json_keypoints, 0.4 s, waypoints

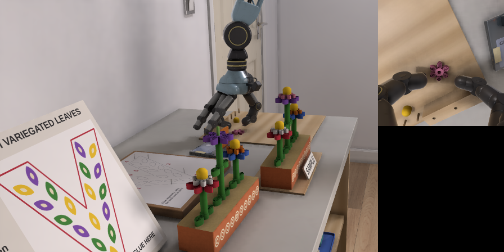R 665 145 31, 2 5 -100, 53 85 6, 43, tips 0 -34 158, 30 124 157, 0 32 160, -30 124 157. Camera 167 1375 442, 46 -84 -29, -89 -46 -7
{"arm": {"points": [661.9, 139.1, 150.6, 648.2, 118.6, 29.0, 681.5, 171.6, 32.5], "thumb": [0.0, -34.2, 158.1], "index": [30.3, 124.4, 156.8], "middle": [0.0, 31.9, 160.5], "ring": [-30.3, 124.5, 156.9]}}

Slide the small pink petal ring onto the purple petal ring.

{"arm": {"points": [660.5, 140.7, 132.2, 650.2, 125.9, 11.0, 676.6, 167.2, 13.7], "thumb": [0.0, -27.2, 158.1], "index": [30.3, 124.0, 157.2], "middle": [0.0, 24.2, 160.4], "ring": [-30.3, 125.0, 157.5]}}
